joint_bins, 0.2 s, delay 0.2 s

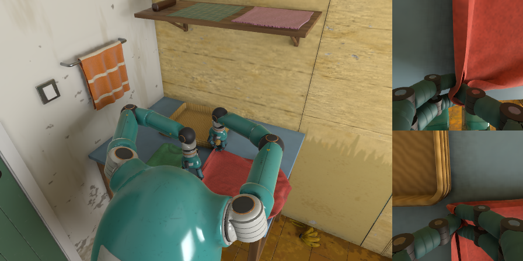R joints 118 25 -78 70 -94 76 -22, 576 98 828, 15 14 -98, 7 -99 -13, 0, tips 0 -5 142, 12 6 144, -12 6 144. L joints 103 64 -71 136 -84 76 8, 316 79 825, -16 -19 -97, 7 -98 18, 0, tips 0 4 142, 12 -7 145, -12 -5 144. Torso joints 369. Base. Camera -355 -358 1718, 68 42 -60, 50 -87 -4

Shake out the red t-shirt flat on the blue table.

128 128 128 129 127 127 128 0 128 128 128 128 128 128 128 128 128 127 129 128 128 127 128 128 0 128 128 128 128 128 128 128 128 128 128 128 128 128
